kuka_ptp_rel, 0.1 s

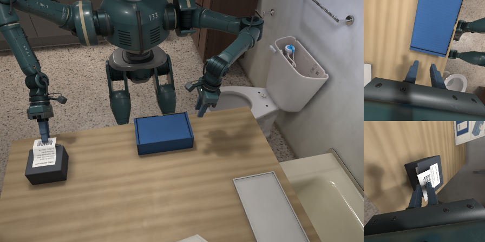R joints -25 137 -19 124 -9 -22 -125, 461 -408 102, 71 -3 -70, 70 -4 71, 14. L joints 102 43 -97 92 -73 83 -44, 494 168 162, -2 -20 -98, -100 4 1, 30. Torso joints 353. Base. Camera 1167 -98 924, -63 19 -75, 24 97 4

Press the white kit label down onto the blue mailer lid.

R: PTP_REL {A1 -0.06, A2 0.09, A3 0.10, A4 -0.06, A5 0.08, A6 0.08, A7 0.03}
R: GRIP(10.8)
